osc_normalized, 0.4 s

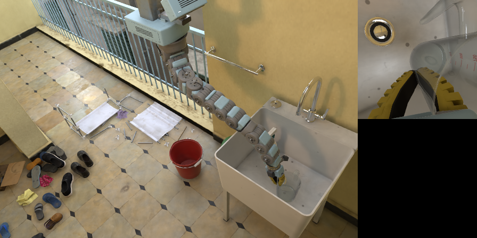R 846 -31 704, 31 1 -95, 95 2 31, 2. Base. Camera 1188 -860 2145, -56 42 -71, 70 70 -15

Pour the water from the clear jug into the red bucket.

[-0.005, 0.000, 0.254, 0.000, -0.010, 0.000, 1.00, 0.000, 0.000, 0.000]
